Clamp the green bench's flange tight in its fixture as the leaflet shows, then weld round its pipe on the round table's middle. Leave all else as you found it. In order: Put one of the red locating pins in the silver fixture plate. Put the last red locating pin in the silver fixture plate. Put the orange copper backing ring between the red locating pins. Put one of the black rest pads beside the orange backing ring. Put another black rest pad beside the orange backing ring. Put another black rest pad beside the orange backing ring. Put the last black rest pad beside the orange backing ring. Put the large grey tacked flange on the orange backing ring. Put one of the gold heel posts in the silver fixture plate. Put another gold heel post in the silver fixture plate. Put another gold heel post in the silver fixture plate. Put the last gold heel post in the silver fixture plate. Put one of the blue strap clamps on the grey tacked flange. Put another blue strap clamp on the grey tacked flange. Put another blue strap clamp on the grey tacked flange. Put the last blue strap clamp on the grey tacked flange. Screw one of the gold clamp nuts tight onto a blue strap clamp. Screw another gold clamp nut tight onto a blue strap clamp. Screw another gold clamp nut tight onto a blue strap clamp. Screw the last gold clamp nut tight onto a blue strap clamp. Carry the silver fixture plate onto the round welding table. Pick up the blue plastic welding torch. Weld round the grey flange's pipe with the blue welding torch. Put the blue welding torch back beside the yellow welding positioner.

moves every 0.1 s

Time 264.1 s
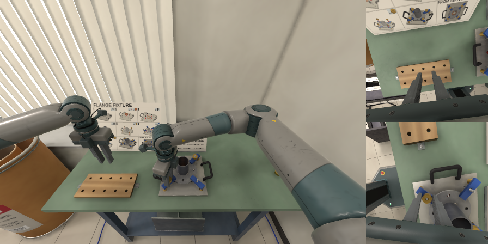C536 R483636323500600500520500598031e566562338 L414615334500600500600500500029e347560284 E500535

R501499499500470500500
hold
hold
hold
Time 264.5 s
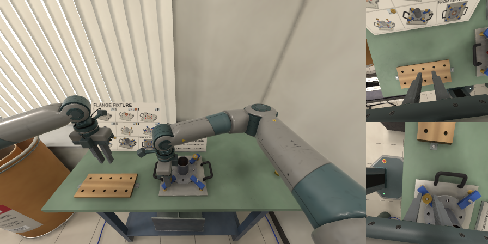C536 R483636323500600500503500600031e566561338 L414615334500600500600500500029e347560284 E500535

hold
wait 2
R501499499500523500485
R501499499500546500500
R501500499500565500500e501502500
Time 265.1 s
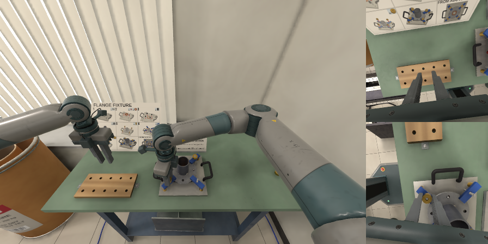C536 R483636323500600500530500595026e566562338 L414615334500600500600500500029e347560284 E500535

R501500499500572500500
R501500499500574500500
R501500499500575500500
R501500500500575500500
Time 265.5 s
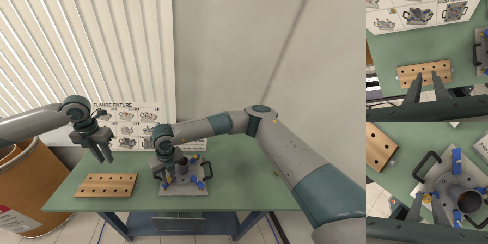C536 R483635323500600500590500544026e567562338 L414615334500600500600500500029e347560284 E500535

R501500500500575500500
R501500500500574500500
R501500500500575500500
R501500500500575500500
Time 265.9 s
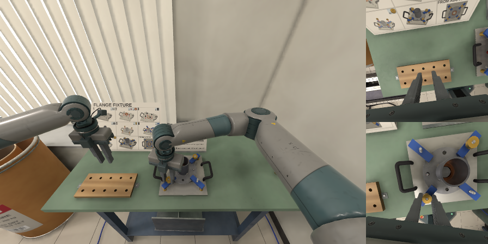C536 R483636323500600500593500464026e567565338 L414615335500600500600500500029e347560284 E500535

R501500500500575500500
R502500500500575500500
R502500500500575500500
R502500499500575499500
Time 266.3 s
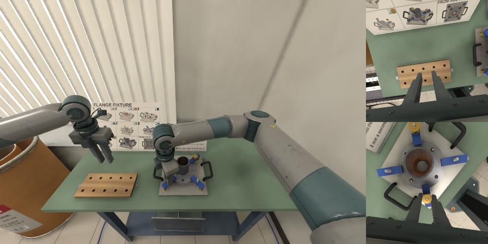C536 R483636323499600500537500407026e567568338 L414615334500600500600500500029e347560284 E500535

R502500499500575499500
R502500499500575500500
R502500499500574500500
R502500499500574500500
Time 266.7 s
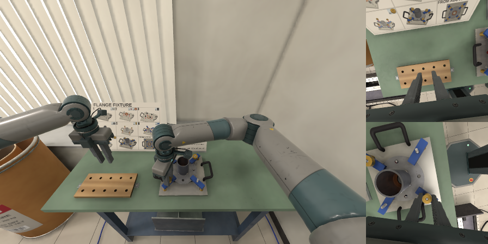C536 R483636323500600500457500410026e567571337 L414615334500600500600500500029e347560284 E500535

R502500499500575500500
R502500499500575500500
R502500499500575500500
R502500499500575500500
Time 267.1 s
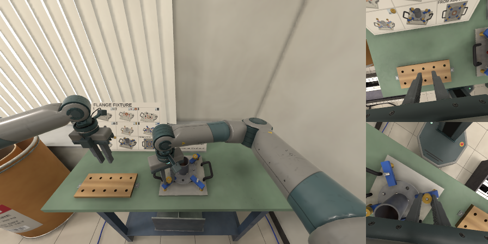C536 R483636323500600500405500470026e567575337 L414615334500600500600500500029e347560284 E500535

R502500499500575500500e498510498
R501500499500575500500
R501500499500575500500
R501500499500575500500
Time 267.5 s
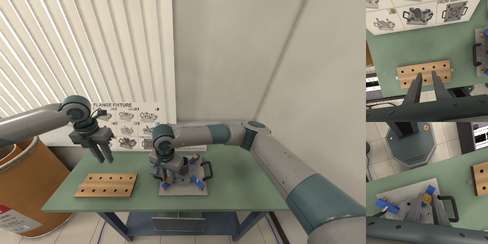C536 R483636324500600500413500549026e566578336 L414615334500600500600500500029e347560284 E500535

R501500499500571500500
R501500499500552500500
hold
hold
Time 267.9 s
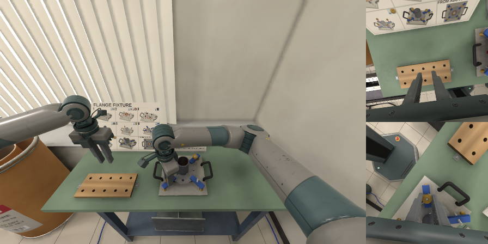C536 R483636324500600500451500587026e566582335 L414615334500600500600500500029e347560284 E500535

hold
hold
hold
R501499499500477500514
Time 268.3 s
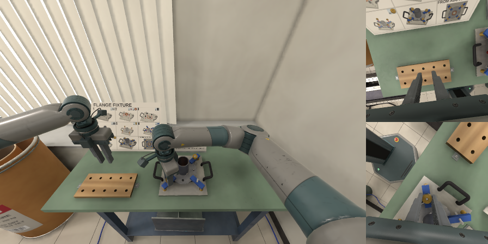C536 R483636324500600500452500588028e565582335 L414615334500600500600500500029e347560284 E500535

R501499499500454500510
R501499499500435500500
R501499499500428500500
R501499499500426500500
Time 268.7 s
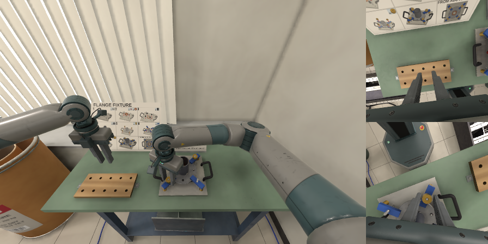C536 R483636323501600500408500539036e566579336 L414615334500600500600500500029e347560284 E500535

R501499499500426500500
R501499499500426500500
R501499499500425501500
R501499499499425501500
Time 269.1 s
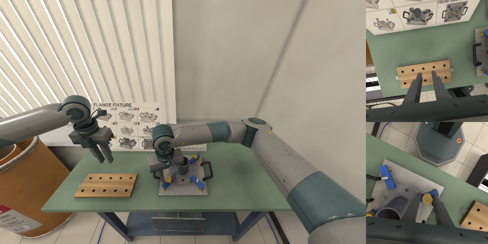C536 R483636323500600500409500460036e566575337 L414615334500600500600500500029e347560284 E500535

R501499498499425500500
R501499499500425500500
R500499499500425500500
R501499499500425500500
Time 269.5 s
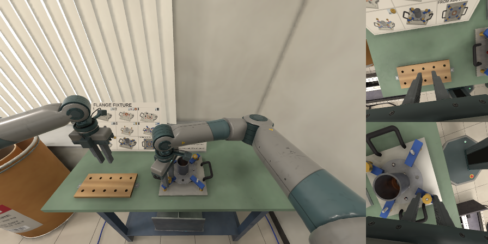C536 R483636323500600500468500405036e566571337 L414615334500600500600500500029e347560284 E500535

R501499499500426500500
R501499499500426501500
R501499499500426501500
R501499499500425500500
